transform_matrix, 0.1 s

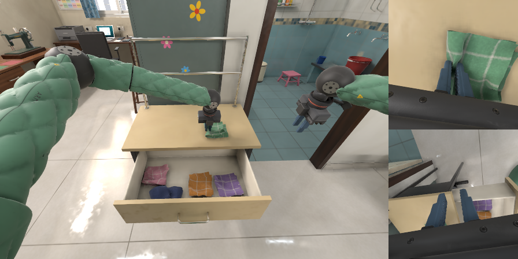R 645 -421 972, 20 1 -98, -98 -3 -20, 25. L 822 -78 816, 20 0 -98, 4 -100 1, 9. Base. Head 0 39. Camera 147 -5 1366, 77 0 -64, 0 -100 0
right matrix: 0.028 -0.979 0.200 0.645 -1.000 -0.027 0.007 -0.421 -0.001 -0.200 -0.980 0.972; gripper: 0.025
left matrix: 0.979 0.041 0.201 0.822 0.043 -0.999 -0.002 -0.078 0.201 0.010 -0.979 0.816; gripper: 0.009
base: 0.000 0.000 0.000
head: 0.002 0.680

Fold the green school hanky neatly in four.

left matrix: 0.979 0.040 0.201 0.822 0.042 -0.999 -0.004 -0.079 0.200 0.013 -0.980 0.813; gripper: 0.006
